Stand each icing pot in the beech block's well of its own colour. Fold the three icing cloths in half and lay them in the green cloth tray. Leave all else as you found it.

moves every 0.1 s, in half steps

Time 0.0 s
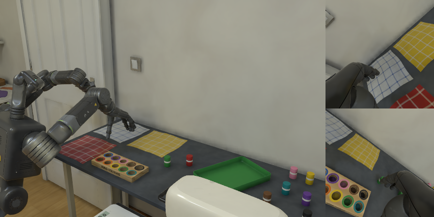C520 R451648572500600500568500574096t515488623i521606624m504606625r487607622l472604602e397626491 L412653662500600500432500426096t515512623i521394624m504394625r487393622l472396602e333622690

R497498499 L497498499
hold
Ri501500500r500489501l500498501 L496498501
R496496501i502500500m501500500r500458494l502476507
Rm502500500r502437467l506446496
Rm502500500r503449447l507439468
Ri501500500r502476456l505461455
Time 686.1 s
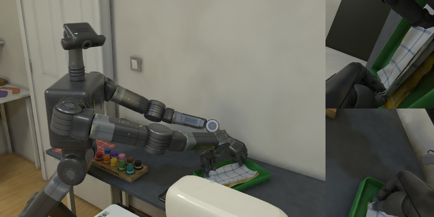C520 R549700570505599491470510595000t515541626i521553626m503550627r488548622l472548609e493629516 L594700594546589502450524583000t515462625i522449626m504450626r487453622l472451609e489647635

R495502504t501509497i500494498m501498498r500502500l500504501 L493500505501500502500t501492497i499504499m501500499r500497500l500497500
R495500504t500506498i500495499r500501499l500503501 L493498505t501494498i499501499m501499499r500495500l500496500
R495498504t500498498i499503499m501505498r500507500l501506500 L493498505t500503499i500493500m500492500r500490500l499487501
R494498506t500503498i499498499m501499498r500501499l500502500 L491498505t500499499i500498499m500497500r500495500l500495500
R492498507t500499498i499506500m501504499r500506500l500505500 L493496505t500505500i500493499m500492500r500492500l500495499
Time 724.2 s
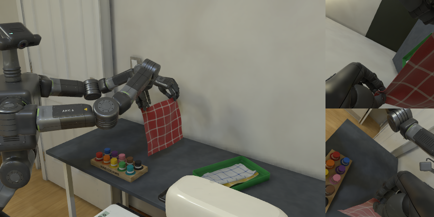C520 R477632604520598500439513578000t515542623i521554625m504554625r487549621l473551609e444608530 L514632639552585509432535564000t515458623i521445625m504446624r488450622l473447610e402628667

B506500496
B515500491
B525499485
B534498480
R513504493 B541497476
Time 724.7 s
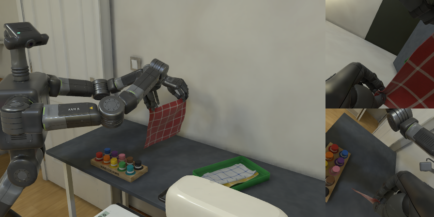C520 R490632601521598498443514581000t515542623i521554625m504554625r487549621l473551609e452608528 L529632634553585505435536567000t515458623i521445625m504446624r488450622l473447610e416628665

B548497473
B551497471
B553497469
B553497468
B553497469
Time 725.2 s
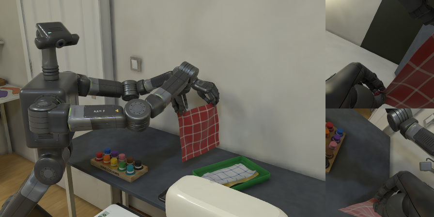C520 R523632589520598496453513587000t515542623i521554625m504554625r487549621l473551609e475608520 L564632617553585499444536574000t515458623i521445625m504446624r488450622l473447610e455628661

B550496471
B547496472
B541497475
B534499480
B526499485
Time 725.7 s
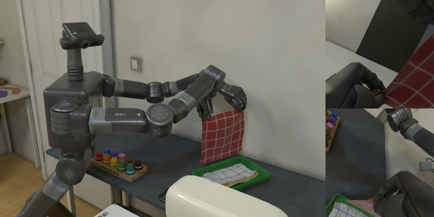C520 R546632576520598494460513591000t515542623i521554625m504554625r487549621l473551609e494608511 L590633601553585495450536579000t515458623i521445625m504446624r488450622l473447610e488628654

B517499490
hold
hold
hold
hold
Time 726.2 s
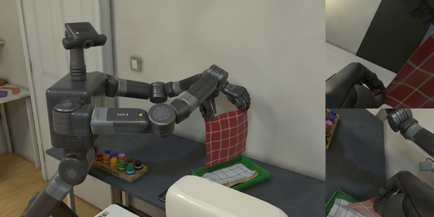C520 R548632573520598494462513591000t515542623i521554625m504554625r487549621l473551609e497608509 L593632598553585494452536580000t515458623i521445625m504446624r488450622l473447610e493628652

hold
hold
hold
hold
hold
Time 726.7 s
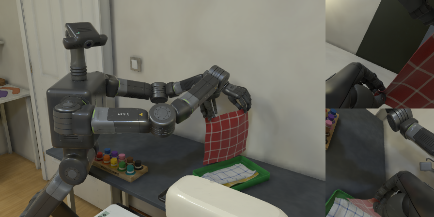C520 R549632573520598494462513591000t515542623i521554625m504554625r487549621l473551609e497608509 L594632597553585494452536580000t515458623i521445625m504446624r488450622l473447610e494628652

hold
hold
hold
hold
hold
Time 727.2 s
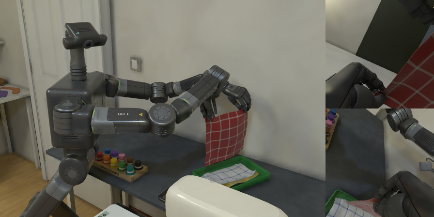C520 R549632573520598494462513591000t515542623i521554625m504554625r487549621l473551609e497608509 L594632598553585494452536580000t515458623i521445625m504446624r488450622l473447610e494628652

hold
hold
hold
hold
hold
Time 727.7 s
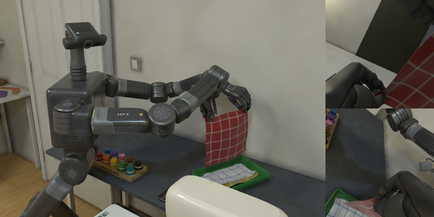C520 R549632574520598494462513591000t515542623i521554625m504554625r487549621l473551609e497608509 L594632598553585494452536580000t515458623i521445625m504446624r488450622l473447610e494628652

hold
hold
hold
hold
hold
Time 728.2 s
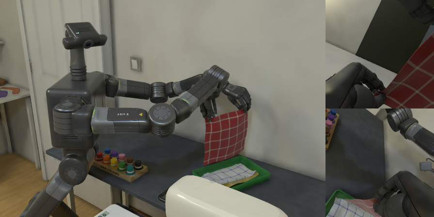C520 R549632573520598494462513591000t515542623i521554625m504554625r487549621l473551609e497608509 L594632598553585494452536580000t515458623i521445625m504446624r488450622l473447610e494628652

hold
hold
hold
hold
hold
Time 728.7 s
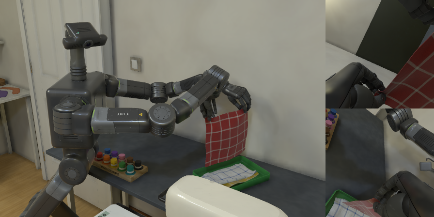C520 R549632573520598494462513591000t515542623i521554625m504554625r487549621l473551609e497608509 L594632598553585494452536580000t515458623i521445625m504446624r488450622l473447610e494628652

hold
hold
hold
hold
hold
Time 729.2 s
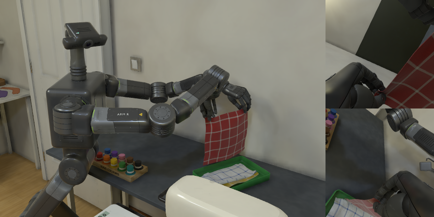C520 R549632573520598494462513591000t515542623i521554625m504554625r487549621l473551609e497608509 L594632598553585494452536580000t515458623i521445625m504446624r488450622l473447610e494628652

hold
hold
hold
hold
hold
hold
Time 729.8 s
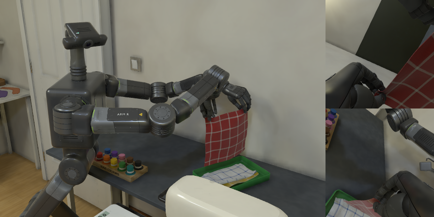C520 R549632574520598494462513591000t515542623i521554625m504554625r487549621l473551609e497608509 L594632598553585494452536580000t515458623i521445625m504446624r488450622l473447610e494628652

L497500497
R497500499 L497504499
R496504499 L497508499501500502500
R496506499501500502500 L496510499
R497508499 L496516499501502502500
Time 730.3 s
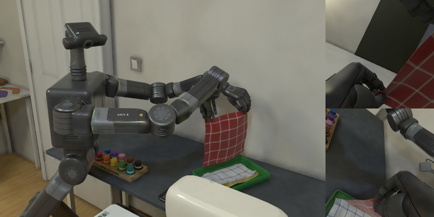C520 R549633574519598494462513592000t515542623i521554625m504554625r487549621l473551609e497609510 L594634598552585494451535580000t515458623i521445625m504446624r488450622l473447610e493629652

R497510499501500502500 L497520499
R497512499501500502500 L497522499501500502500
R497514497501500504500 L497522497501500504500
R497516497 L497520497
R497518497503500503500 L499520496501502502500
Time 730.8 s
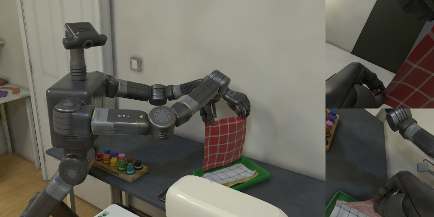C520 R549637574517598495461512592000t515542623i521554625m504554625r487549621l473551609e497611510 L593641598550586494451534580000t515458623i521445625m504446624r488450622l473447610e493631651

R499520496503502503500 L499522496501502502500
R501520496501502504500 L500522494
R500522494501502504500 L500522494501500502500
R499522492503502503500 L501522491501500504500
R502520489503502503500 L500520489
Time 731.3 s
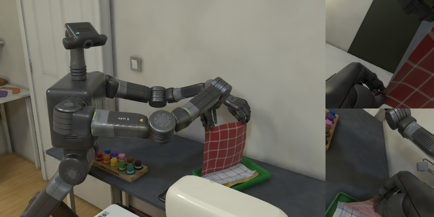C520 R549644573513599497463508592000t515542623i521554625m504554625r487549621l473551609e497615509 L594647597548588494451532581000t515458623i521445625m504446624r488450622l473447610e493633650

R502518489503500503500 L502518487500500500500
R504518486503500503500 L504516486
R505518483 L505516485
R506516481501502502500 L505518483
R506516481501502502500 L505518483
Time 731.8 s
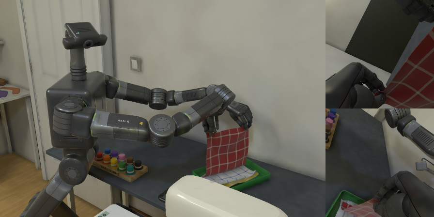C520 R551649570511599498463505593000t515542623i521554625m504554625r487549621l473551609e497618508 L596653593548588494451532581000t515458623i521445625m504446624r488450622l473447610e493635646

R507518483503500503500 L507516483
R505518483 L507514483
R505516483501500502500 L505514483
R507514483500502500500 L504514482499500498500
R505514483500502500500 L505516483
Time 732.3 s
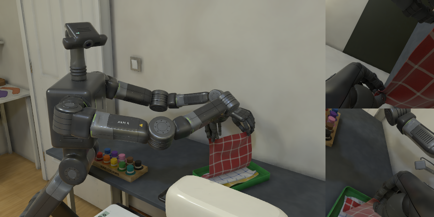C520 R554654566509600500464503593000t515542623i521554625m504554625r487549621l473551609e496620507 L598658589548588494451533581000t515458623i521445625m504446624r488450622l473447610e494636641

R504516482501502502500 L505516483499500498500
R506516481 L505514483
R507516483 L505514483499500498500
R505516483500502500500 L507514483499500496500
R505514483 L506514481
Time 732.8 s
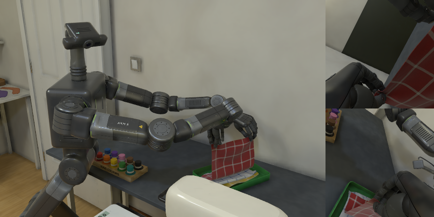C520 R556659561507600500465503594000t515542623i521554625m504554625r487549621l473551609e496621507 L600663585549587493452534581000t515458623i521445625m504446624r488450622l473447610e495637637

R506514481501502502500 L505514483499498496500
R507514483 L505514483
R505514483 L505516483499500496500
R505514483 L505514483499500496500
R505514483 L505514483499498496500
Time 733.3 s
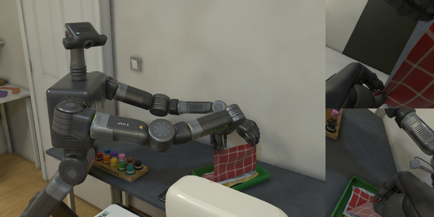C520 R558664557506600500466502594000t515542623i521554625m504554625r487549621l473551609e496622507 L603667580552585492452536580000t515458623i521445625m504446624r488450622l473447610e495638631

R505514483498502501500 L505514483499498496500
R507514483 L504514482498498494500
R507514483497502499500 L505514483498498494500
R505512483 L505514483498498494500
R503512484 L503512484498498494500
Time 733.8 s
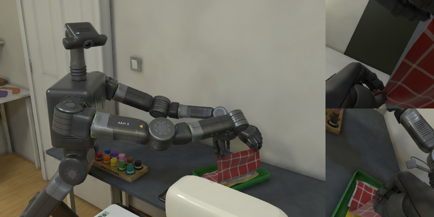C520 R561668552506600499467503594000t515542623i521554625m504554625r487549621l473551609e496621508 L605672576556583492452540578000t515458623i521445625m504446624r488450622l473447610e495639626

R502508487 L502510487
R501506491 L501506491501500496500
R500504494497500499500 L500500494
R497502497 L499500496499500498500
L497498497
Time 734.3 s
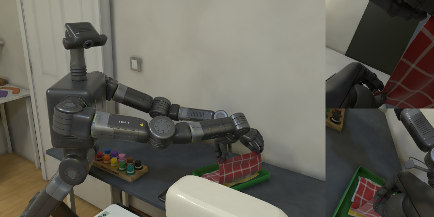C520 R562670550507600498467504594000t515542623i521554625m504554625r487549621l473551609e496620510 L607674574558581491453542578000t515458623i521445625m504446624r488450622l473447610e496639622

R495498498 L496498499
hold
hold
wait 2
L494496502
R494496500
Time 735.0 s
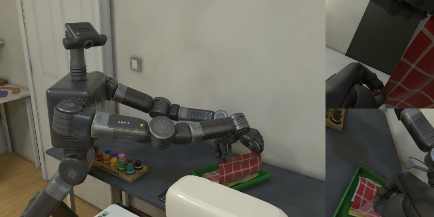C520 R562670550507600498467505594000t515542623i521554625m504554625r487549621l473551609e496620510 L606674574558581491453542578000t515458623i521445625m504446624r488450622l473447610e495639623

L494496502
R494498500
hold
hold
R496500501 L496500499
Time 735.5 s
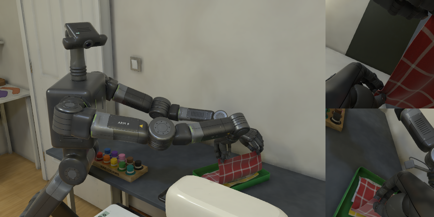C520 R562670550507600498467505594000t515542623i521554625m504554625r487549621l473551609e496621509 L606674574558581491453542578000t515458623i521445625m504446624r488450622l473447610e495640623

R496504501 L496502499
R494508502 L496506501
R494512502497500499500 L495508504502498499500
R493514505 L493512505
R493516509497500497500 L494514506
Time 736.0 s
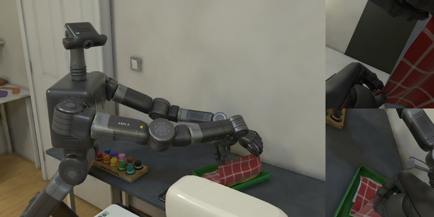C520 R561674551507600496467506594000t515542623i521554625m504554625r487549621l473551609e496622510 L606677575558581493453541578000t515458623i521445625m504446624r488450622l473447610e495641623

R493516509 L493514509
R491516510497500499500 L491512512502500499500
R488514515497500499500 L490512514503500501500
R488512519497500499500 L490508514501502504500
R488510519496500499500 L489508517501502504500
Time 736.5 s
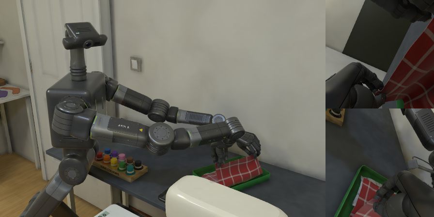C520 R560678555509599494467509594000t515542623i521554625m504554625r487549621l473551609e495626510 L605681578557582493453539579000t515458623i521445625m504446624r488450622l473447610e494643625

R488510519 L488508519501502504500
R486510520498502501500 L488508519502500506500
R486510520498502501500 L489508517501500504500
R488512519498500501500 L489510517503502503500
R490514519497500499500 L491510516503502503500
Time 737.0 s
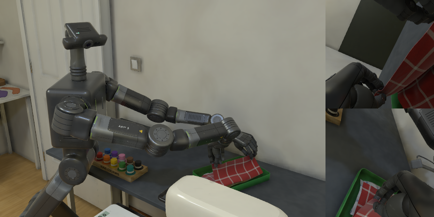C520 R557682560508599491468511594000t515542623i521554625m504554625r487549621l473551609e494629512 L602685583554584494452536580000t515458623i521445625m504446624r488450622l473447610e493645629

R489514517497500499500e501502508 L492508513501500504500
R488514515497500499500 L490510514501500504500
R488512515497500499500 L489512512501500504500
R488514515497498499500 L490512514501500504500
R488514515e502500512 L490512514503502503500
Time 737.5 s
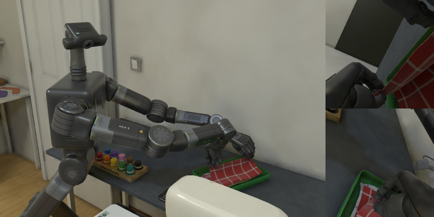C520 R555687565509599488467514593000t515542623i521554625m504554625r487549621l473551609e494631513 L600689587551586495451533581000t515458623i521445625m504446624r488450622l473447610e492646631

R488516515498500501500e500496511 L492512513
R489516512497500499500e501500510 L491512510503500501500
R489516512e501504510 L491514510
R489516512e500502511 L491512510503500501500
R489516512e500504513 L491512512
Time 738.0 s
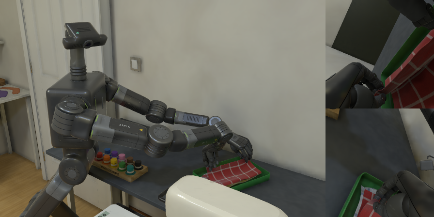C520 R553692568510599487467515593000t515542623i521554625m504554625r487549621l473551609e494631515 L599693590549587497451531582000t515458623i521445625m504446624r488450622l473447610e491647632

R489518510500498500500e498502513 L491514512503500501500
R490520508e500502511 L491516510
R492516507 L492512507503500501500
R492516507 L492512507
R491512505497500499500 L494508506
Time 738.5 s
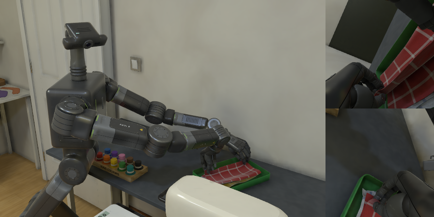C520 R551697571510599487466516593000t515542623i521554625m504554625r487549621l473551609e493632517 L597697593548587498451529582000t515458623i521445625m504446624r488450622l473447610e490649633

R492510503e501496508 L493506505
R494506502500500500500e501492508 L494502502
R496502501e500494506 L496500501
L496500499
hold
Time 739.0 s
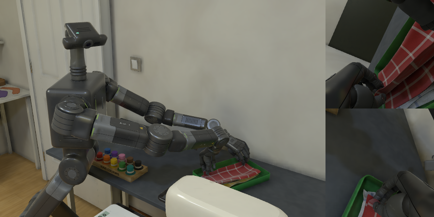C520 R551699572510599486466517593000t515542623i521554625m504554625r487549621l473551609e493631518 L597699594548587498451529582000t515458623i521445625m504446624r488450622l473447610e489650633

hold
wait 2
R499498496 L499496496
hold
R497496497
R497496497
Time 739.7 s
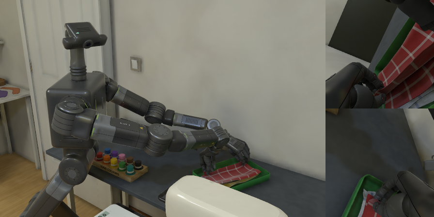C520 R551699572510599486466516593000t515542623i521554625m504554625r487549621l473551609e493631518 L597699593548587498451529582000t515458623i521445625m504446624r488450622l473447610e489649633

hold
hold
R497498497t500504499i500496499m500499500r500501500l499501500 L497498499t501497499r500499500l500499500
R499500496t500500499i500499499m500501500r500504500l499504500 L497500499t500501500i500501499m500498500r500496500l499496500
Rt500493501i500505500m500506501r500510500l500508500 Lt500507501i500496500m500495501r500492500l499493500
R496498499t500495501i500503500m500504500r500508500l500506500 L496496501m500496501r500492500l499493500
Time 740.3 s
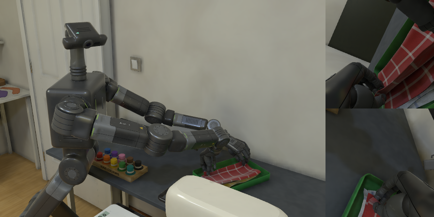C520 R551699571510599486466516593000t515540623i521555625m504556625r487553621l472555609e493631518 L597699593548587498451529582001t515460623i521444625m504444625r488446621l472444610e489649633

R494496502t500490501i500508500m500507500r500509500l500508500 L495496504t500510502i500493501m500494501r500491500l499492500
R494498502t500496500i500503500m500502500r500504500 L491496505t500505501i500497500m500497500r500496500l501495500
R493496505t500494500i500506500m500505500r500506500l500507500 L491496505t500505500i500496500m500495500r500495500l501494500
R494496506t500497500i500502500m500502500r500503500 L492496507t500501500i500499500m500499500r500499500l501498500
R494492506t500496500i500504500m500504500r500504500l500505500 L494492506t500504500i500496500m500496500r500496500l500496500
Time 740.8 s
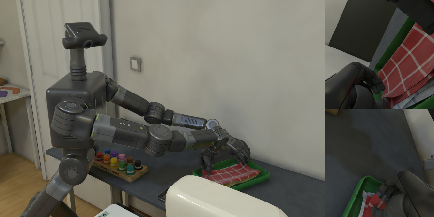C520 R550699572510599486466516593015t515532624i521562625m504562625r487563621l472564609e493632518 L596699595548587498451529582016t515469624i521438625m504437625r488437621l472435610e488650635

R492488507 L492488507t500502500i500498500m500498500r500498500l500498500
R493484505t500496500i500504500m500504500r500504500l500504500 L492482507t500504500i500496500m500496500r500496500l500496500
R493480505 L492478507t500502500i500498500m500498500r500498500l500498500e501494521
R494472506t500496500i500504500m500504500r500504500l500504500 L494472506t500504500i500496500m500496500r500496500l500496500
R493466505 L495466504t500502500i500498500m500498500r500498500l500498500
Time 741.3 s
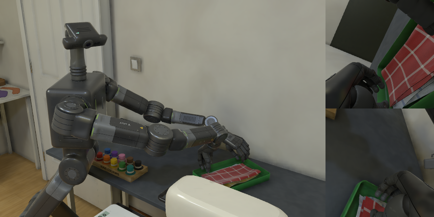C520 R549695575510599486466517593026t515526624i521567625m504567625r487568621l472570609e494630516 L595695597548587498451529582025t515473624i521433625m504433625r487433622l472431610e487650640

R494460502t500496500i500504500m500504500r500504500l500504500 L494460502t500505500i500495500m500496500r500496500l500496500
R496458499 L496458501t500502500i500498500m500498500r500498500l500498500
R497458499t500496500i500504500m500504500r500504500l500503500 L497458499t500505500i500495500m500495500r500495500l500495500
R497462499t500497500l500502500 L497460499t500502500i500498500m500498500r500498500l500498500
R496470499t500496500i500504500m500504500r500504500l500504500 L497468497t500505500i500495500m500496500r500495500l500495500
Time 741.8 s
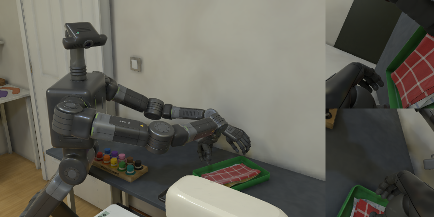C520 R549684575510599486466517593036t515521624i521573625m504573625r487574621l472575609e495626514 L594685598548587498451529582036t514478624i521428625m504428625r487427622l472425610e488648645

R497476499 L497476499i500497500r500497500
R497486499 L497484499
hold
hold
hold
hold
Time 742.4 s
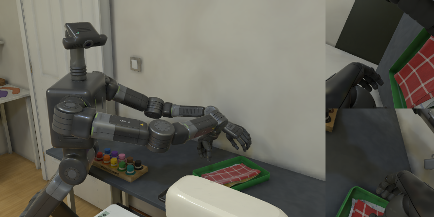C520 R549682575510599486466517593042t515519624i521576625m504575625r487576621l472578609e495625513 L594682598548587498451529582042t514482624i521425625m504425625r487424622l472422610e488647645

R497492497t500499500m500501500 L496492499t501501500i500499500m500499500r500499500
R495486498t500497500i500502500m500502500r500502500l500502500 L492486501t501502500i500498500m500498500r500498500l500498500
R493480498 L489478504t500503500i500497500m500497500r500497500l500497500
R490474501t500497500i500503500m500502500r500503500l500503500 L486470507t500502500i500498500r500498500
R488466502t500496500i500504500m500504500r500504500l500504500e503480490 L482460510t500505500i500496500m500495500r500496500l500496499
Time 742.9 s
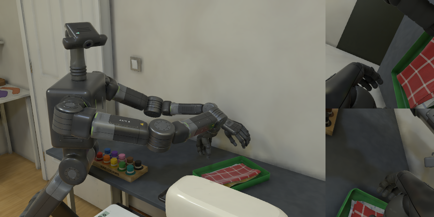C520 R547677576510599486466516593047t515516624i522578625m504578625r487579621l472581609e496624511 L592677599549587498451529582047t515484624i521422625m504422625r487421622l472419610e487646649

R486462503t500497500i499503500m500503500r500503500l500503500 L477456512t500502500i500498500m500498500r500498500l500498499
R484460502t500495500i499505500m500505500r500505500l501504500 L474454516t500507500i500494500m500494500r500494500l501496500
R480460503t501498500i500502500m500502500r500502500l501502500 L469458515t500502500i500498500m500498500r500498500l500498500
R478460504t501494500i500505500m500506500r500505500l500505500 L469458515t500507500i500493500m500493500r500493500l500494500
R476462504t500498500i500502500m500502500r500502500l500502500 L465460516t500502500i500498500m501498500r500498500l500498500
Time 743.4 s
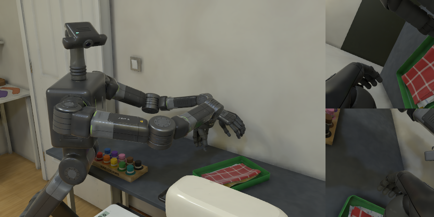C520 R543667577510599486466517593059t515510624i521584625m504584625r487585621l472587609e496619507 L585666604549587498451529582061t515491625i521415626m504415625r487415622l472412609e483645657

R473464503t500493500i500506500m500506500r500506500l501503500 L464464517501500502500t500507500i500493500m501493500r500493500l500495499
R472466505t500498500i500502500m500501500r500502500l500501500 L462466518t500502500i500498500m500498500r500498500l500498500
R472468505t500493500i500506500m500506500r500506500l500505499 L458470519t500507500i500493500m500493500r500493500l501496499
R470470504t500499500i500501500m500502500r501501500l500502499 L456472520t500503500i500498500m500498500r500498500l501499500
R466472506t500494500i500507500m500507500r501506500l500506498 L453474518t500508500i500493500m500493500r500493500l500494497
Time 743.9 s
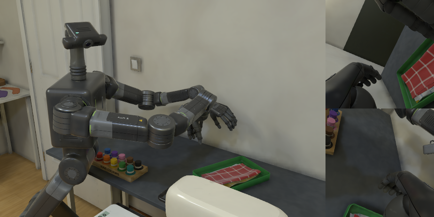C520 R536659579510599486466517593070t515504624i521589625m504590625r487590621l473589609e497616503 L574658610548588498451529582074t515498625i521409626m504409625r487408622l473408608e478644667

R464472506t500498500i500502500m500502500r500502500l500503499e500488487 L453476518t500503500i500497500m500497500r500497500l499496498
R464474506t500493500i500507500m500506500r500507500l499507497e500486487 L452478521t500507500i500493500m500493500r500493500l499493497
R463476509t500498500i500501500m500501500r500502500l499503499e502484493 L452478521t500503500i500497500m500496500r500497500l499495498
R461476509t500493500i500506500m501507500r500507500l499507497e500490494 L452478521t500506500i500495500m500493500r500493500l500493497e470486540
R462476507t500498500i500502500m501502500r500502500l500504498 L452478519i500497500m500496500r500496500l500496498
